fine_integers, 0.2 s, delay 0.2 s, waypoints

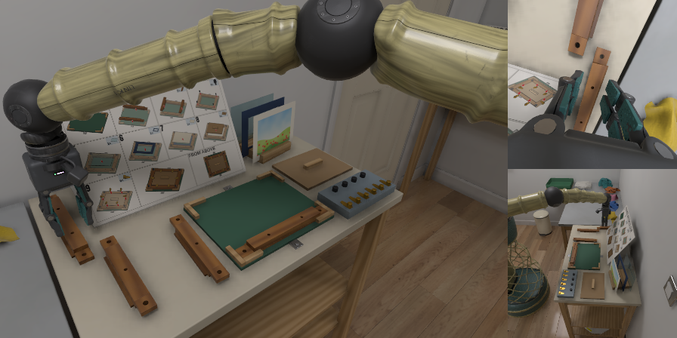R 901 243 867, -1 -1 -100, 0 100 -1, 42. Camera 289 323 1316, 63 -58 -52, -65 -76 5
90106,24295,86749,51,-31343,95,4162

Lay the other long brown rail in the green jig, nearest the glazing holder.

90289,24278,86203,64,-31409,91,4161
